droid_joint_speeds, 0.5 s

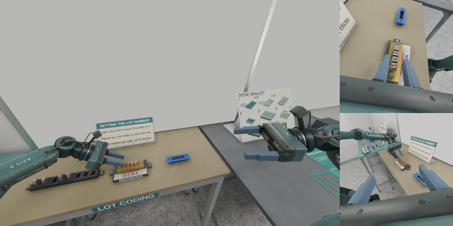R joints -20 51 42 120 -50 77 -57, 343 -300 260, 37 91 -21, 93 -37 3, 93. L joints 69 45 -84 80 -48 54 -78, 520 109 77, 1 -82 -57, -100 -1 0, 27. Torso joints 367. Base. Camera 118 -20 521, 85 -19 -49, -22 -98 0

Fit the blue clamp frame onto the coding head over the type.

[0.88, 0.28, -1.38, -0.41, -0.23, -0.17, -0.29, 0.31, 0.08, 0.36, 0.08, -0.03, 0.16, 0.39, -0.20, 0.55, 0.001, 0.000, 0.000, 0.000]
